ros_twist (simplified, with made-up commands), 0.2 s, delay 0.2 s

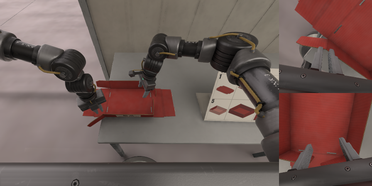R 529 -18 891, 0 21 -98, 94 32 7, 66. L 399 205 899, -2 -6 -100, 45 -89 4, 15. Base. Head 0 55. Camera 122 0 1446, 57 0 -82, 0 -100 0

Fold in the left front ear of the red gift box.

right_twist: {linear: {x: -0.036, y: 0.059, z: -0.054}, angular: {x: 0.11, y: 0.16, z: -0.65}}
right_gripper: {position: 0.072}
left_twist: {linear: {x: -0.071, y: 0.033, z: -0.002}, angular: {x: 0.04, y: -0.03, z: -0.66}}
left_gripper: {position: 0.007}
cmd_vel: {linear: {x: 0.000, y: 0.000}, angular: {z: 0.00}}
head: {pan: 0.00, tilt: 0.00}
